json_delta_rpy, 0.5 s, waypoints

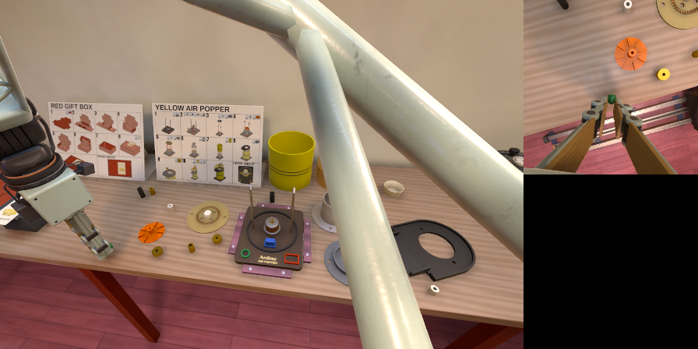R 487 820 46, 2 0 -100, -42 -91 0, 14. Base. Camera 202 349 545, 77 13 -62, 14 -99 -3

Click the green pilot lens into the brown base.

{"arm": {"position": {"x": 4.7, "y": -65.0, "z": 11.7}, "rotation": {"roll": 6.9, "pitch": 15.2, "yaw": 32.6}, "grip": 0.00}}
